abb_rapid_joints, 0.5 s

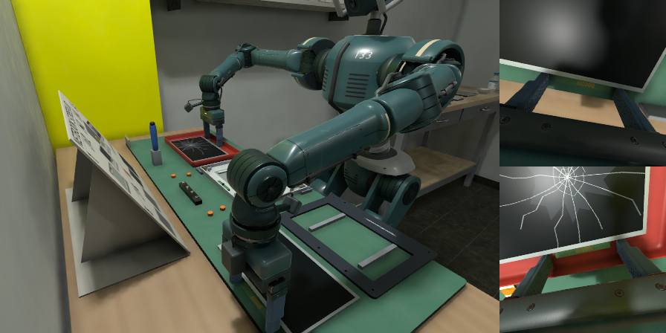R joints 100 69 -115 109 -91 75 -145, 407 -343 27, -3 0 -100, 7 -100 0, 95. L joints 91 27 -120 31 -63 75 4, 628 367 22, 0 0 -100, -7 100 0, 96. Torso joints 389. Base. Camera 793 647 392, -44 -80 -41, -88 48 2
T_ROB_R: MoveAbsJ [99.7,69.0,-114.6,109.3,-90.9,75.4,-144.7], vmax, fine, tool0;
T_ROB_R: g_MoveTo 95.3;
T_ROB_L: MoveAbsJ [90.5,26.7,-120.4,30.8,-63.2,75.4,4.3], vmax, fine, tool0;
T_ROB_L: g_MoveTo 95.5;
Set_torso [388.6];
Set_base [0.0,0.0,0.0];

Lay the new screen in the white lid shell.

T_ROB_R: MoveAbsJ [99.7,68.9,-114.6,109.2,-90.9,75.4,-144.7], vmax, fine, tool0;
T_ROB_L: MoveAbsJ [90.2,26.6,-120.3,30.4,-63.0,75.6,4.2], vmax, fine, tool0;
T_ROB_L: g_MoveTo 43.3;
